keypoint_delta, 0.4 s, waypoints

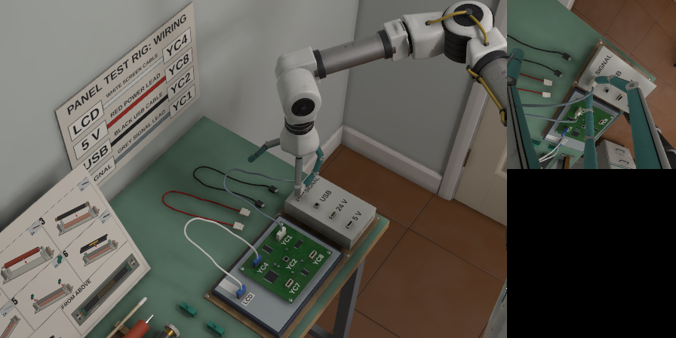R 110 1348 1044, 6 100 -1, 83 -5 -55, 98, tips 0 -132 181, 17 4 202, -16 3 202. Base. Camera 1437, 0 78 63, 100 0 0

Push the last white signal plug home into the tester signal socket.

R505504521506503451481490470t500500500i479497494m520499494 B500500500
